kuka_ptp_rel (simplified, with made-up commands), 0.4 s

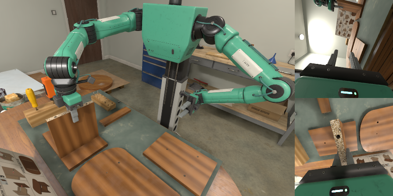R joints 83 6 -92 50 -93 84 -130, 742 -22 369, -1 0 -100, 9 100 0, 16. L joints 34 62 -121 128 -81 -95 -151, 329 267 304, 100 -9 0, 0 -1 -100, 40. Torso joints 813. Base. Camera 970 473 772, -71 -47 -53, -59 81 6

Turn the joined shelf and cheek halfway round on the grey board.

R: PTP_REL {A1 1.51, A2 0.79, A3 0.47, A4 1.70, A5 0.46, A6 1.35, A7 2.49}
R: GRIP(0.6)
L: PTP_REL {A1 -0.10, A2 0.00, A3 -0.07, A4 0.03, A5 -0.20, A6 -0.14, A7 -0.06}
